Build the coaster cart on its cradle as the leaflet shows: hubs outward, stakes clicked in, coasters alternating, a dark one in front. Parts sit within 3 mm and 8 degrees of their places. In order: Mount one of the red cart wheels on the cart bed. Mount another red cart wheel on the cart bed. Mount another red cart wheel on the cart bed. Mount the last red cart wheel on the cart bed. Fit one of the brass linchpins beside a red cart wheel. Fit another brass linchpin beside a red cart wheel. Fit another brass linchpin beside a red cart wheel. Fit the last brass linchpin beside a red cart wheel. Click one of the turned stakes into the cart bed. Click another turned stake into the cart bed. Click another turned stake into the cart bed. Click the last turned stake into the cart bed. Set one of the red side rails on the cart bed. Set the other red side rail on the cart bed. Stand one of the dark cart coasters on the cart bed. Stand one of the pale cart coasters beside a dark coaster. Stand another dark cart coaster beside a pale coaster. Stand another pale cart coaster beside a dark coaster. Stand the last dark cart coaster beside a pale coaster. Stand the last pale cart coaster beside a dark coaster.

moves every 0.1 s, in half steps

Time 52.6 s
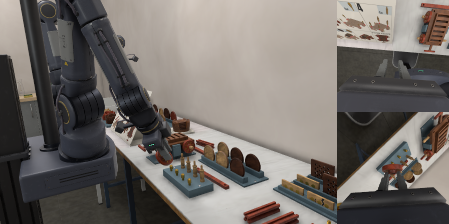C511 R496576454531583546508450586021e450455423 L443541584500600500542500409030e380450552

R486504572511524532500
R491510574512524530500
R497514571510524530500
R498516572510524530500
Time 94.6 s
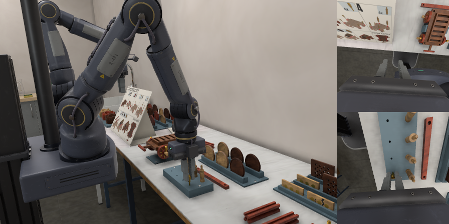C511 R511598456500600500591500542010e487472425 L443541583500600500542500409030e380450552

R498416512
R496414539
R492418567
R490428588
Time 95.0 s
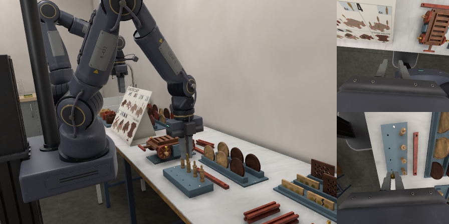C511 R511582463500600500591500542010e476464425 L443541583500600500542500409030e380450552

R490436599e499490521
R489452603
R489466609
R488480611
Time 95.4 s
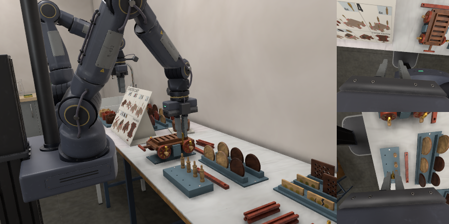C511 R509571484500600500591500542010e478463431 L443541584500600500542500409030e380450552

R488488617
R488496615
R488498615
R487500613
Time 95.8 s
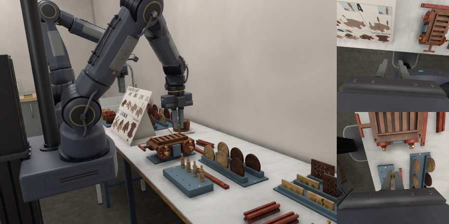C511 R507570507500600499591500542010e488468446 L443541584500600500542500409030e380450552

R487500615
R488500615
R488500615
R489504614
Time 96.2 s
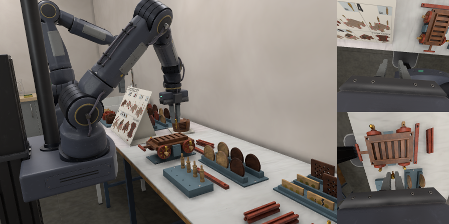C511 R505570531500600499591500542010e493474464 L443541584500600500542500409030e380450552

R489510614
R490518612e509550595
R489526607e503556593
R490544599e500562592
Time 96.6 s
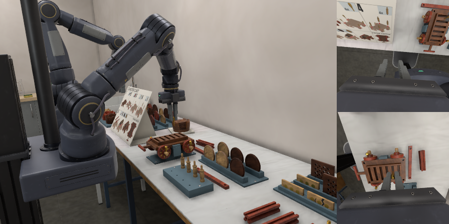C511 R503574555500600499591501542010e495483484 L443541584500600500542500409030e380449552

R492560584e497564582
R494566555e499556559
R497560525e502540533
R499536502e505520510
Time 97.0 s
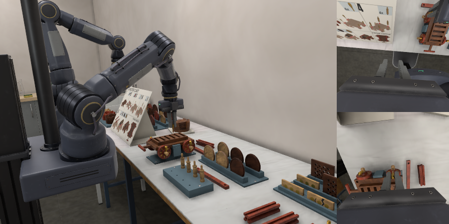C511 R501586567500600499591500542010e495495497 L443541584500600500542500409030e380449552

hold
hold
hold
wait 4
R500498496
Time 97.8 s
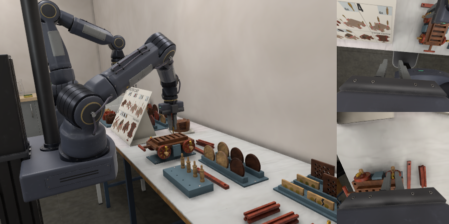C511 R501588567500600500591500542010e495495497 L443541584500600500542500409030e380449552

hold
hold
hold
R498502499
R500506500
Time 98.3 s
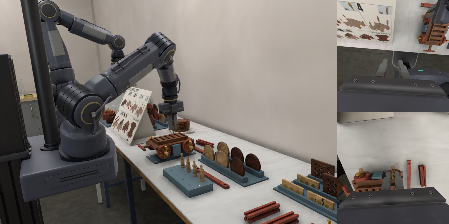C511 R501588567500600500591500542010e495495497 L443541584500600500542500409030e380449552

R500508500
R499508497
R499510497
R499512497
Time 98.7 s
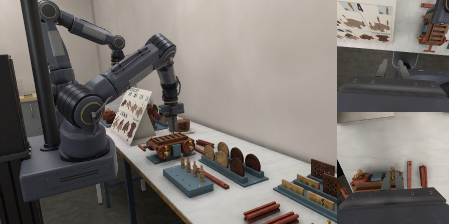C511 R501590567500600500591500542010e495496497 L443541584500600500542500409030e380449552

R501516498
R499520497
R499518497
R499512497
